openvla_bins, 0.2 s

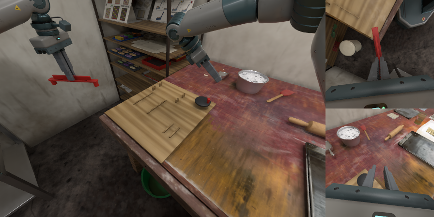R 236 -139 562, 71 54 45, -4 67 -74, 28. L -400 -139 564, 0 74 67, -8 67 -74, 5. Base. Head 0 42. Camera 516, 0 -74 -67

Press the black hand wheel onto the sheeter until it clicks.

128 128 128 128 128 128 56 128 128 128 128 128 128 0 128 128 128 128 128
